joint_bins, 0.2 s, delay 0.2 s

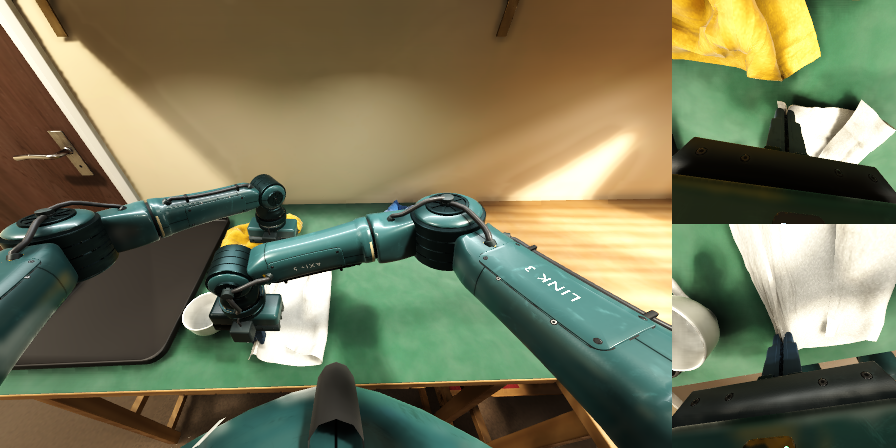R joints 82 -12 -102 84 -97 76 98, 326 157 837, 0 4 -100, 0 -100 -4, 2. L joints 79 28 -91 75 80 -84 -132, 540 159 837, 0 5 -100, -1 -100 -5, 2. Torso joints 374. Base. Head 0 40. Camera 114 0 1311, 77 0 -64, 0 -100 0

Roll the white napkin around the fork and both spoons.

132 137 132 141 128 127 131 0 133 121 128 126 128 120 132 0 128 128 128 128 128 128
